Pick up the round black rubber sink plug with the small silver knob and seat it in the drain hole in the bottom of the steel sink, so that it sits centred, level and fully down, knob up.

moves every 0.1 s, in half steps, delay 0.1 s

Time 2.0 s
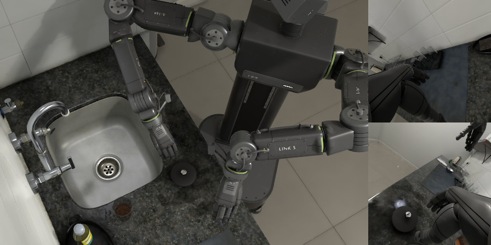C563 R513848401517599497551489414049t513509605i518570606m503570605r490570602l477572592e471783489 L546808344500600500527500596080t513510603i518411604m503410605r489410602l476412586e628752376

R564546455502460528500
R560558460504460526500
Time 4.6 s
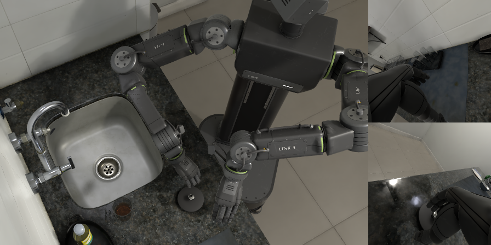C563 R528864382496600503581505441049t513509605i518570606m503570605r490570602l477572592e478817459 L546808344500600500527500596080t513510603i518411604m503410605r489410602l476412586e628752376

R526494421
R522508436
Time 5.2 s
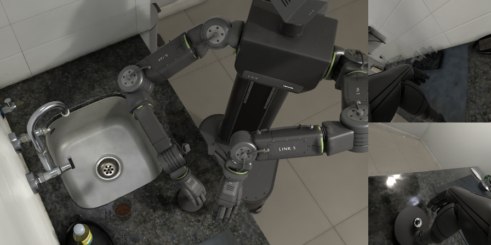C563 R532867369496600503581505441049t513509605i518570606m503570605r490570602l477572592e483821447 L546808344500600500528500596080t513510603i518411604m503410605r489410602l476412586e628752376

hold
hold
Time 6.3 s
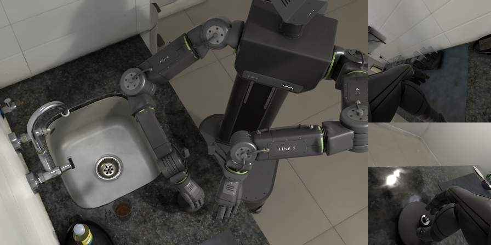C563 R532875369496600503581505441034t513515605i518562606m503562605r490562602l477564592e485824448 L546808344500600500528500596080t513510603i518411604m503410605r489410602l476412586e628752376

R502518502t500505500i500494500m500495500r500495500l500496500
Rt500505500i500494500m500495500r500495500l500496500
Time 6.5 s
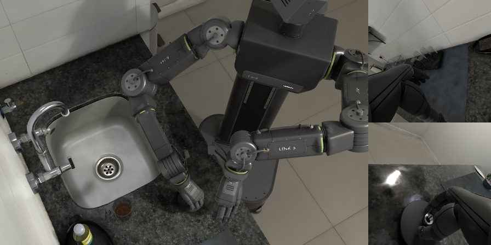C563 R532878369496600503581505441028t513518605i518559606m503559605r490559602l477562592e486825448 L546808344500600500528500596080t513510603i518411604m503410605r489410602l476412586e628752376

R502504502t500506500i500494500m500495500r500495500l500495500
Rt499506500i500493500m500495500r500495500l500495500
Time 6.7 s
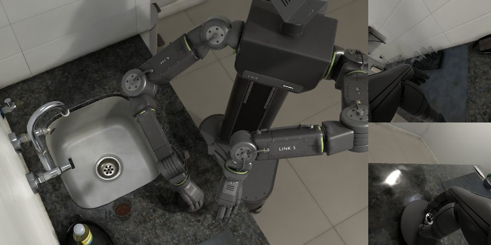C563 R532878369496600503581505441021t513522605i518556606m503555605r490555602l477558592e486826448 L546808344500600500528500596080t513510603i518411604m503410605r489410602l476412586e628752376

Rt499506500i500492500m500495500r500494500l500495500
Rt500501500i500491499m500495500r500494500l500495500
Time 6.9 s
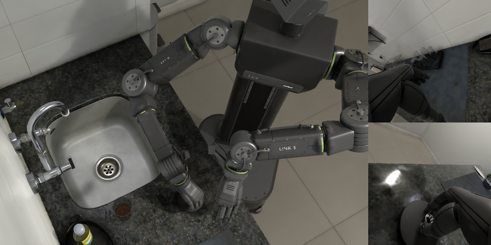C563 R532878369496600503581505441018t513523605i518554607m503552605r490552602l477556592e486826448 L546808344500600500527500596080t513510603i518411604m503410605r489410602l476412586e628752376

Rt500501499i500489499m500494500r500494500l500495500 L502500502
Ri500489498m500494500r500494500l500495500
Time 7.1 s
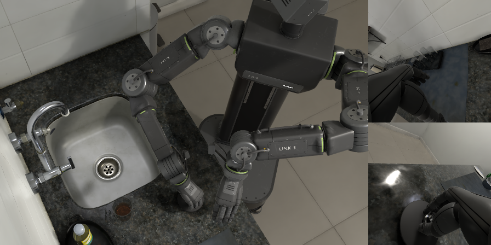C563 R532878369496600503581505441015t513523605i518551607m503549606r490548602l477553592e486826448 L546808344500600500528500596080t513510603i518411604m503410605r489410602l476412586e628752376

R500502502m500494499r500495500l500495500
R500492502t500507499m500499499r500494500l500492500
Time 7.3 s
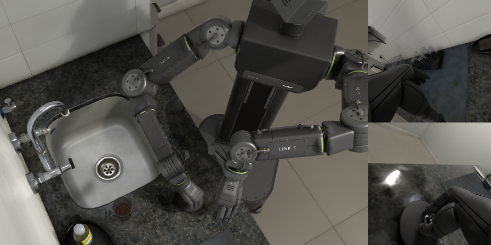C563 R532878369496600503581505441012t513522605i518547607m503546606r490544603l477549592e486826448 L546809344500600500528500596080t513510603i518411604m503410605r489410602l476412586e628752376

R499482504t501514496i499492497l500492500
R500466502t501519495i499491497m500499499
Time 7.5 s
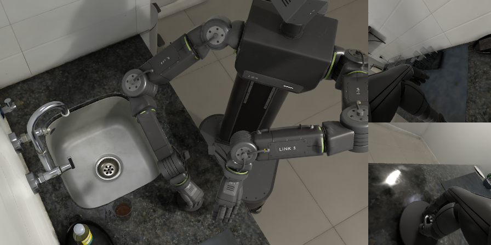C563 R532878369496600503581505441011t512522605i518546606m503546606r489542603l476545592e486826448 L546809344500600500528500596080t513510603i518411604m503410605r489410602l476412586e628752376

R502452502t502514496i499492497m500498498
R502444502t502511497i499491497m500496498
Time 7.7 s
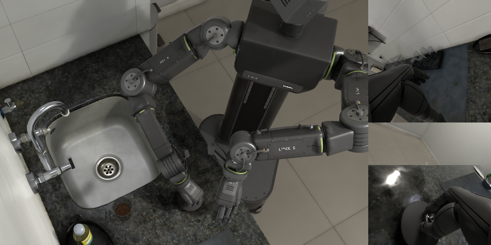C563 R532876369496600503581505441009t512526604i518547607m503547606r490540603l477541592e486825448 L546809344500600500528500596080t513510603i518411604m503410605r489410602l476412586e628752376

R504446501t502512497i499490496
R502462502t502514496i499489496
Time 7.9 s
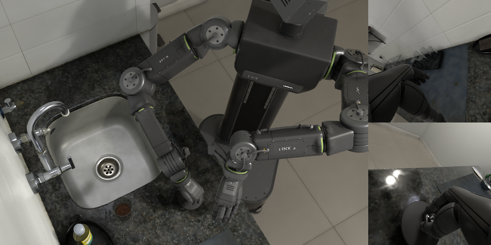C563 R532870369496600503581505441008t512526604i518547606m503546605r490540603l477541592e484823447 L546809344500600500527500596080t513510603i518411604m503410605r489410602l476412586e628752376

R502478502t503515495m501496498
Ri498489496
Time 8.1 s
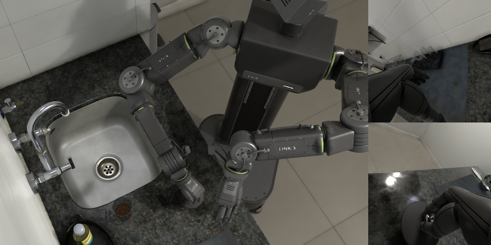C563 R532868369496600503581505441008t512526604i519546606m503547605r490540603l477541592e484822447 L546809344500600500527500596080t513510603i518411604m503410605r489410602l476412586e628752376

hold
Rm500495498
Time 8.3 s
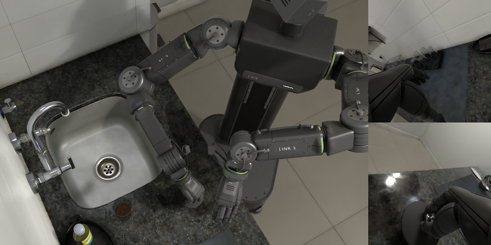C563 R532868369496600503581505441007t513527604i518547606m504546605r490540603l477541592e484822447 L546809344500600500527500596080t513510603i518411604m503410605r489410602l476412586e628752376

hold
R495492505500502500500
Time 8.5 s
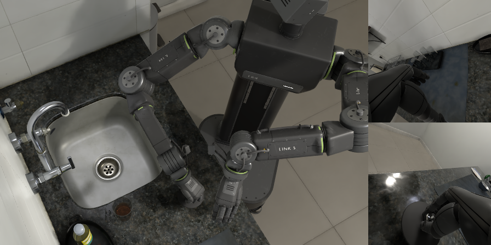C563 R532868369496600503581505441007t513527604i518547606m503546605r490540603l477541592e484822447 L546809344500600500527500596080t513510603i518411604m503410605r489410602l476412586e628752376

R484484513500506500500
R462478526500510500500
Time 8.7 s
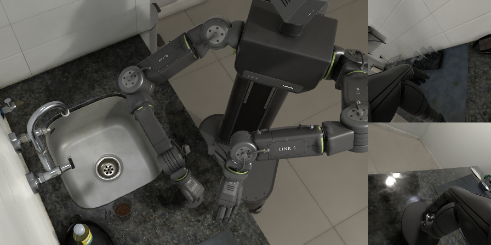C563 R531867369496600503580505440007t513527604i517547606m503546605r490540603l477541592e483821448 L546809344500600500528500596080t513510603i518411604m503410605r489410602l476412586e628752376

R438480540500516500500
R415488554502520500500
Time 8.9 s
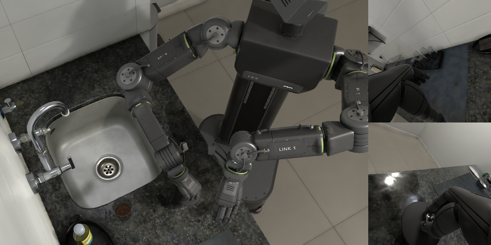C563 R528866371496600503579505438007t513527604i517547606m503546605r490540603l477541592e482821450 L546809343500600500528500596080t513510603i518411604m503410605r489410602l476412586e628752376

R399492563502524500500
R389496568502526502500
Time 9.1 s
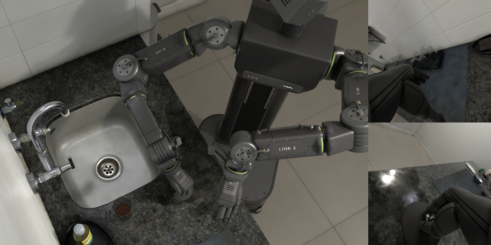C563 R519865377497600504574505433007t513527604i517547606m503546605r490540603l477541592e477816459 L546809344500600500528500596080t513510603i518411604m503410605r489410602l476412586e628752376

R384498571500528502500
R382498571500528502500
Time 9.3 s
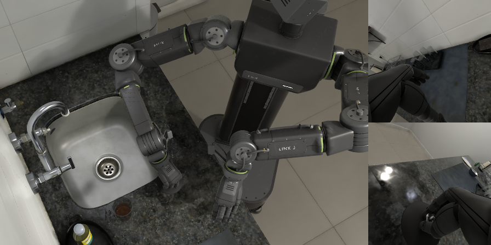C563 R509865382497600504568505427007t513527604i517547606m503546605r490540603l477541592e474811467 L546809344500600500528500596080t513510603i518411604m503410605r489410602l476412586e628752376

R382498573502528502500
R382496571502528502500
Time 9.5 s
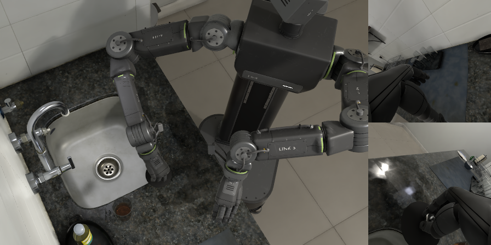C563 R500865388497600505562506422007t513527604i517547606m503546605r490540603l477541592e472805474 L546809344500600500528500596080t513510603i518411604m503410605r489410602l476412586e628752376

R382498573502528502500
R380496572500528500500
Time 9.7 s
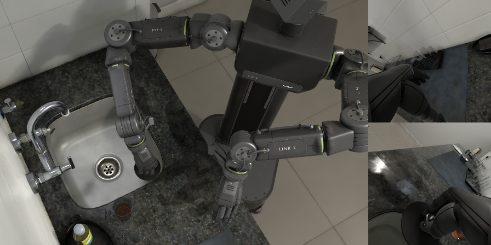C563 R490865394497600505556506417007t513527604i517547606m503546605r490540603l477541592e471799480 L546809344500600500528500596080t513510603i518411604m503410605r489410602l476412586e628752376

R380498574500528502500
R380498572500530502500
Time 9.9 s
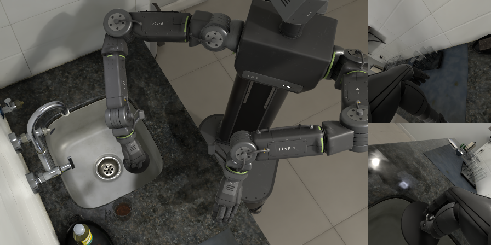C563 R483865398498600505551506414007t513527604i517547606m503546605r490540603l477541592e470795483 L546809344500600500528500596080t513510603i518411604m503410605r489410602l476412586e628752376

R380500574502530502500t501514496
R385514569502530502500
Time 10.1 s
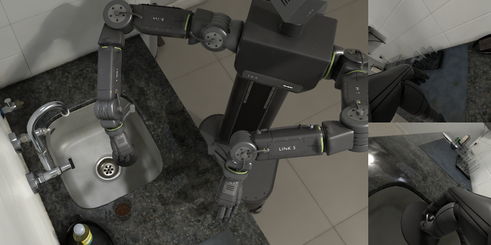C563 R473865404498600506544506410007t513527604i517547606m503546605r490540603l477541592e470788487 L546809344500600500528500596080t513510603i518411604m503410605r489410602l476412586e628752376

R395540565502528502500
R415570552500528502500
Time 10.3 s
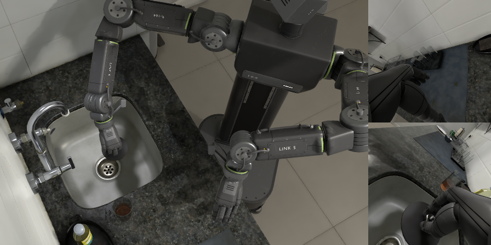C563 R464866410499600507536507407007t512526604i517547606m503546605r490540603l477541592e471784489 L546809344500600500528500596080t513510603i518411604m503410605r489410602l476412586e628752376

R445602537500528502500
R471622521500528502500
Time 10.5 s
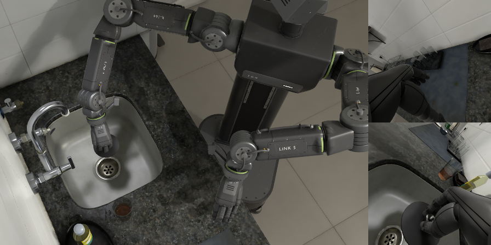C563 R455874414499600507527507404007t512526604i517547606m503546605r490540603l477541592e471786489 L546809344500600500528500596080t513510603i518411604m503410605r489410602l476412586e628752376

R489634510502528502500
R499636504502528502500
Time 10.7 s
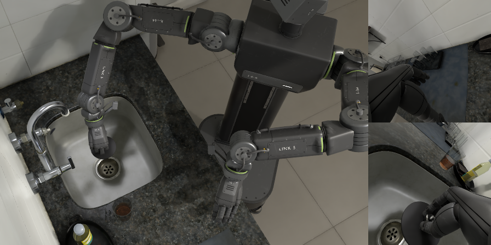C563 R453885415500600507520507402007t512526604i517547606m503546605r490540603l477541592e471793487 L546809344500600500528500596080t513510603i518411604m503410605r489410602l476412586e628752376

R505638503500528502500
R507630503500526502500
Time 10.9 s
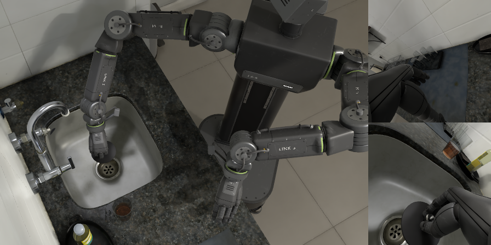C563 R453893415500600508514508401007t512526604i517547606m503546605r490540603l477541592e471797486 L546809344500600500528500596080t513510603i518411604m503410605r489410602l476412586e628752376

R508614501500522502500
R508590501500518502500
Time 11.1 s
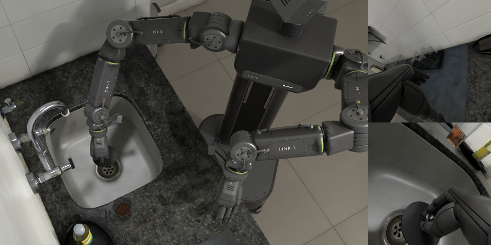C563 R453904416501600508507508401007t512526604i517547606m503546605r490540603l477541592e473805484 L546809344500600500528500596080t513510603i518411604m503410605r489410602l476412586e628752376

R508566501500514502500
R506542499
